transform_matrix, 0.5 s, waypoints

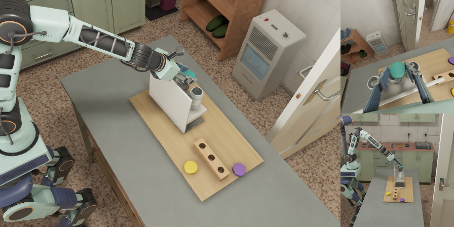R 653 -135 257, 73 -5 -69, -7 -100 0, 52. Base. Camera 110 -702 1142, 36 42 -83, 83 -55 8
matrix: 0.684 -0.068 0.726 0.653 -0.048 -0.998 -0.049 -0.135 0.727 -0.002 -0.686 0.257; gripper: 0.052
base: 0.000 0.000 0.000

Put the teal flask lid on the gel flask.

matrix: 0.690 0.049 0.722 0.651 0.033 -0.999 0.035 -0.041 0.723 0.000 -0.691 0.246; gripper: 0.043
